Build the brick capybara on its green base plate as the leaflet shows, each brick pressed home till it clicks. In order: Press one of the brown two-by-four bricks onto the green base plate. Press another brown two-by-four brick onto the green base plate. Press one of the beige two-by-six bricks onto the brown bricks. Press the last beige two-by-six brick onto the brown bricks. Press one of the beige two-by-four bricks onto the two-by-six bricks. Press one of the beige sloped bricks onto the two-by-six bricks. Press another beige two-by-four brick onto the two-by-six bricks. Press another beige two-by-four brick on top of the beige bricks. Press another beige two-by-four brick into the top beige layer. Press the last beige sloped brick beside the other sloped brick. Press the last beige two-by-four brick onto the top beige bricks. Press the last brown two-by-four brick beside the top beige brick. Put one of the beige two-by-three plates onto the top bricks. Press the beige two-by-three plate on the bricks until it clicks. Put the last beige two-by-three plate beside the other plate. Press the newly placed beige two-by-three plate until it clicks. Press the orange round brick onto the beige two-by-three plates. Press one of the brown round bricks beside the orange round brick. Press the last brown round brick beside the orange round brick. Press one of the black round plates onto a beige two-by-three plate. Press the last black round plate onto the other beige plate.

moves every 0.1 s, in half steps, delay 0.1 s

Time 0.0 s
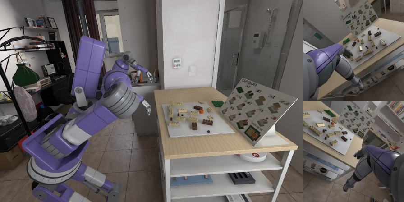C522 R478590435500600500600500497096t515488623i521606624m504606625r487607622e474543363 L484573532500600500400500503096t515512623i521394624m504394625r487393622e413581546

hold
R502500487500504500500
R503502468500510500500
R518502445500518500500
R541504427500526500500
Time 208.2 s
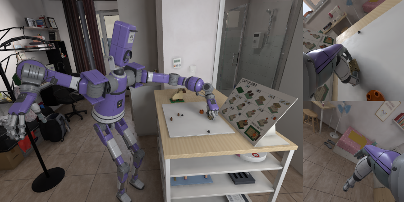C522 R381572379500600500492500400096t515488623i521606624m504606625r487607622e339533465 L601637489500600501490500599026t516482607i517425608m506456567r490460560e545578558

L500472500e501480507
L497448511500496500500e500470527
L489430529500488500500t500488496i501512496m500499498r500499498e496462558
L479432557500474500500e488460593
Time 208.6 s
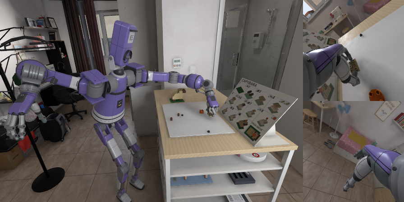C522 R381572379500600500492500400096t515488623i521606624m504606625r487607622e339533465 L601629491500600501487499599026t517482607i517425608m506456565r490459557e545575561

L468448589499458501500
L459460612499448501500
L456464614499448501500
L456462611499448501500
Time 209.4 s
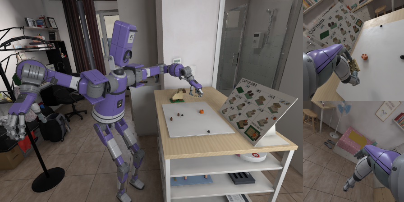C522 R381572379500600500492500400096t515488623i521606624m504606625r487607622e339533465 L585610535501600500425501566026t517481607i516425608m506455563r490458556e523564609

L459470614501446501500e417504560
L459474614500446503500e414508552
L459480614500446503500
L459486612501448501500
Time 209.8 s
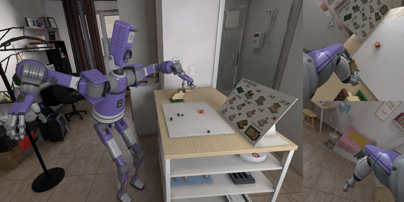C522 R381572380500600499492499400096t515488623i521606624m504606625r487607622e339532465 L576603560501600499405501531026t517481607i516425608m506455563r490458556e504564623

L462490603501452501500
L470504582501462501500
L481524559501472501500
L489536535501484501500
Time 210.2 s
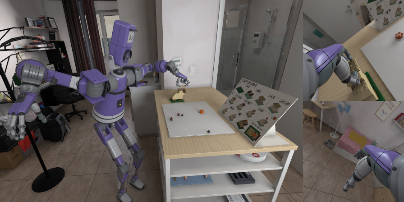C522 R381572380500600500492500400096t515488623i521606624m504606625r487607622e338532465 L568603580501600500400501499026t517481607i516425608m506455563r490458556e488564629

L495532515501492501500
L498522504
hold
hold
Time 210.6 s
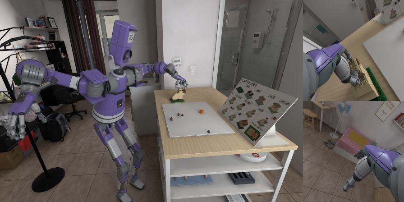C522 R381572379500600500492500400096t515488623i521606624m504606625r487607622e338532465 L567609583500600500400500493026t517481607i516425608m506455563r490458556e484563630

hold
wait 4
L499500499500502500500
L500502497
L499508499e501508499
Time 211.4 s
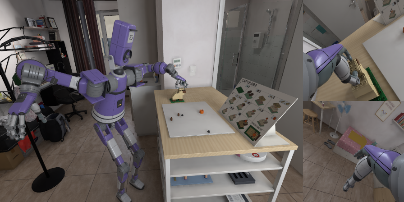C522 R381572379500600500492500400096t515488623i521606624m504606625r487607622e338532465 L567609583500600500400500494026t517481607i516425608m506455563r490458556e484563630

L500516500
L500514500
L500508500
L500506503
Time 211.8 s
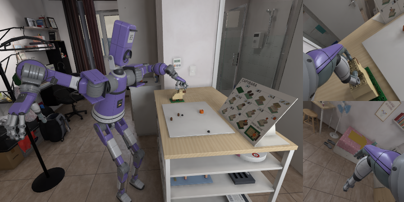C522 R381572380500600500492500400096t515488623i521606624m504606625r487607622e339532465 L567611583500600500400500494026t517481607i516425608m506455563r490458556e484564630

L500504506
L500506506
L500512503
L499516501t498488496r500499500
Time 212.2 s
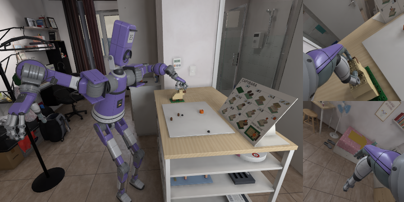C522 R381572379500600500492500400096t515488623i521606624m504606625r487607622e339532465 L567612584500600500400500494026t517481607i516424608m506455563r490458556e483564630

L499522501
hold
L501516501
hold
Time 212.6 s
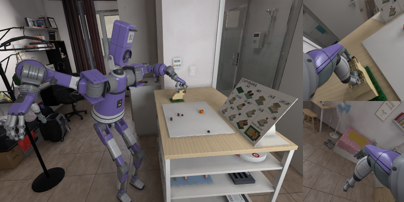C522 R380573379500600500492500400096t515488623i521606624m504606625r487607622e339532465 L567613584501600500400501494026t516481606i516424607m506455563r490457556e483564630

hold
L501508501
L501504501
hold
L500504503
hold
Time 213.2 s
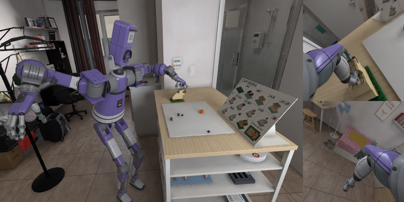C522 R381572379500600500492500400096t515488623i521606624m504606625r487607622e339532465 L567613584501600500400501494026t516481607i516424608m506455563r490457556e483564630

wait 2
L500502500t500494499i501507499
L500500500t500501500i500501500
Li500499500
L499500501t499502501i500498500
L499498501t499503501i499497501
L500496500t499503502i499497503
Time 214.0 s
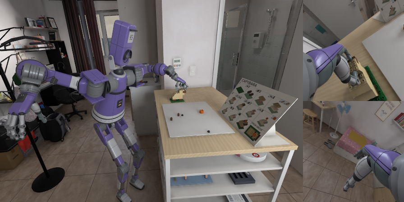C522 R381572379500600500492500400096t515488623i521606624m504606625r487607622e339532465 L567613584500600500400500494028t516482607i516423608m506455563r490457556e483564630

L500490500t500503502m500501503r500501503
L500484500i500499501m500501507r500501505
L500484500m500502507r500501505
L503486500t500501500m500500506r500501506
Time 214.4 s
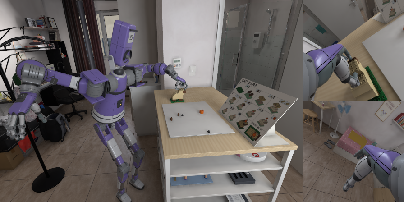C522 R381572379500600500492500400096t515488623i521606624m504606625r487607622e339532465 L567611584500600500400500494032t515485609i515420610m506456566r490458558e483564630

L513492499m500500505r500501505
L524496500r500501504
L533500500r500501502e529506493
L537500501
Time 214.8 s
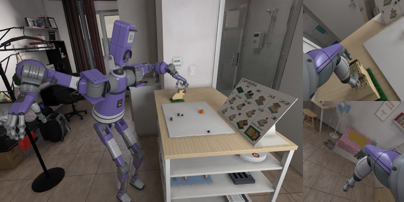C522 R381572379500600500492500400096t515488623i521606624m504606625r487607622e339532465 L569609584500600500400500494033t515486609i515420610m506457573r490459565e486563630

L530504500
L521508499
L510516499
L503522500
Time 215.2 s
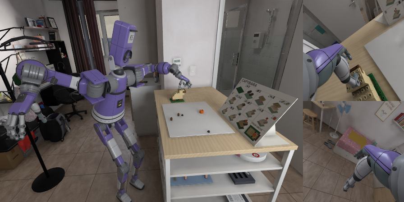C522 R381572379500600500492499400096t515488623i521606624m504606625r487607622e339533465 L576610584500600500400500494033t515486609i515420610m506457574r490460566e491564628

L500528500
L499532501
L500532503t501502502
L501530501
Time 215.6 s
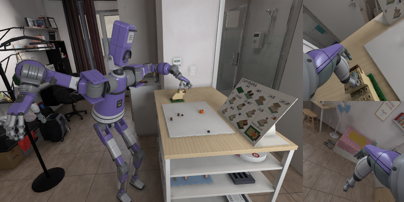C522 R380573379500600500492500400096t515488623i521606624m504606625r487607622e339533465 L576612584500600500400500494031t514484607i515420610m506457574r490460566e491564628

L501518501t502504503
L501506501t502504504
L501490501t502504504
L499478501
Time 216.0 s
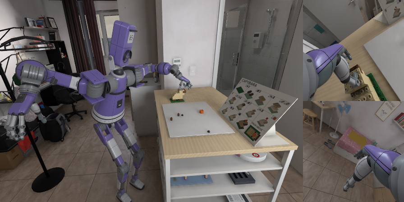C522 R381573379500600500492500400096t515488623i521606624m504606625r487607622e339533465 L576612584499600500400499494032t515485608i515420610m506457574r490460566e492563628

L499480501e496506501
Lt500499499
Lt499499498
Lt499499498
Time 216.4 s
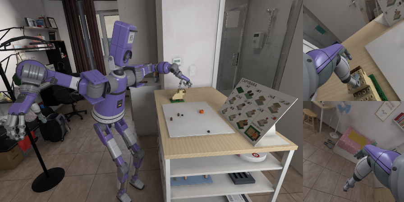C522 R381572379500600500492500400096t515488623i521606624m504606625r487607622e339533465 L576608584500600500400500494034t516488611i516420610m506457574r490460566e491564628

Lt499499499
hold
L499490499t500497498i500502499
L500470500t500496499i500504499
L503450486t501498498i501502498
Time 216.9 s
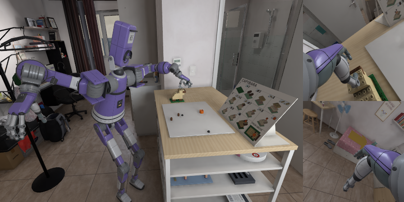C522 R381572379500600500492500400096t515488623i521606624m504606625r487607622e339533465 L576608584500600500400500494032t515486609i516420610m506457574r490460566e491564628

L508436465500502500500t500499500i500501500
L517450433t501495499i501504499m500500498r500500498
L525482401500502500500t500499500i500499500m500499500r500500501
L529512378t501495499i501503498m500500499r500500499
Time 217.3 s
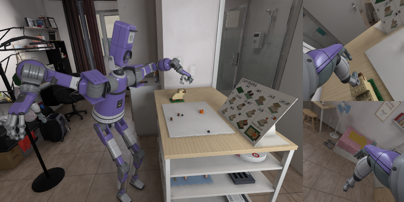C522 R381572380500600499492499400096t515488623i521606624m504606625r487607622e339533465 L578596576501600500400501495027t516482607i516424609m506457574r490460565e498563626

L529528375500502500500t500502499i500499499m500500501r500500501
L527538379m500500501
L527546385500502500500
L526554386500504500500t500501500
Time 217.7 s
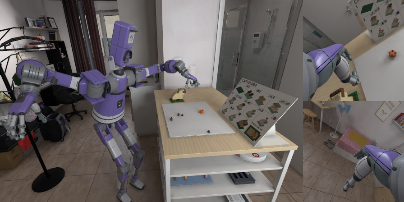C522 R381572379500600500492500400096t515488623i521606624m504606625r487607622e339533465 L584601550500600500400500496026t516481606i517424607m506457574r490460566e519563613

L527562385e571512418
L525560392
L524552405499502499500
L517552421
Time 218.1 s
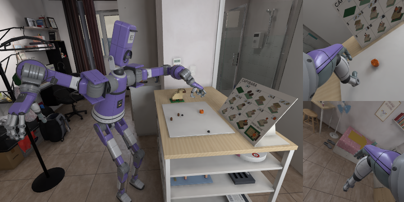C522 R381572379500600499492499400096t515488623i521606624m504606625r487607622e339533465 L590613526500600500400500498027t516482606i516424607m506456574r490460566e534566595

L514546444
L509542462
L504534480
L502522493
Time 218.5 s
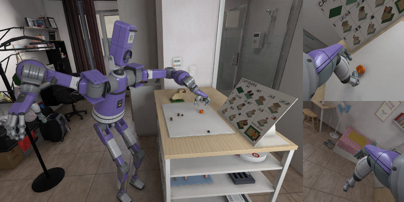C522 R381572379500600500492500400096t515488623i521606624m504606625r487607622e339533465 L592624512499600500400499499027t516482606i516424607m506456574r490460566e540570583

hold
L501502501
hold
hold
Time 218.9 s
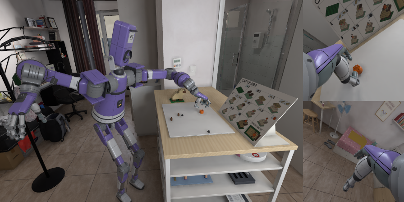C522 R381572379500600500492500400096t515488623i521606624m504606625r487607622e339533465 L593626511500600500400500499027t516482606i516424607m506456574r490460566e541571582

hold
L499512501
L499526501
L500534500
L499532499
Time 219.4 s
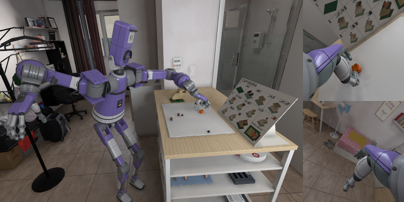C522 R381572379500600500492500400096t515488623i521606624m504606625r487607622e339533465 L593630512500600500400500499027t516482606i516424607m506456574r490460566e540572582

L500526500501502499500
L500516500e501498499
L500508500500500500500
hold
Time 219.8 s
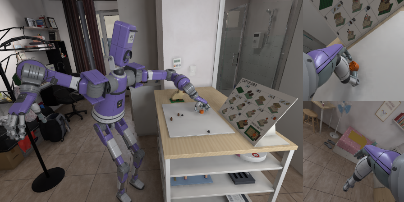C522 R381572379500600500492500400096t515488623i521606624m504606625r487607622e339533465 L593635512500600501400500500027t516482606i516424607m506456574r490460566e541574582

L500500500
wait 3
Lt500495500i500505500
hold
Li500505500
Lt501498500i501505500
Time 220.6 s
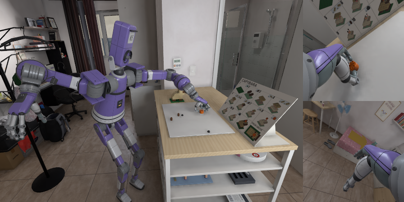C522 R381572379500600500492500400096t515488623i521606624m504606625r487607622e339533465 L593635512500600500400500499022t516479606i517428607m506456574r490460566e541573581

Li501505500
Li501504500
Lt500497500i500505500
Lt500497499i500503499m500500499
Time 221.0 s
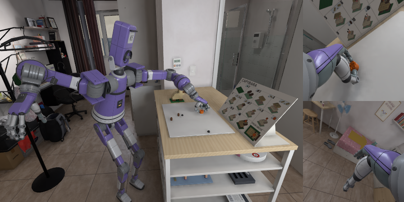C522 R381572379500600500492500400096t515488623i521606624m504606625r487607622e339533465 L593635512500600500400500499017t517477606i518433607m506456574r490460566e541573581

Lt500492498i501507497m500500497r500500497
Lt501488496i502510495
Lt501489496i502511495m500500497r500500497
Lt501487495i502513494m500500497r500500497
L500490500t501489496i502512495m500500497
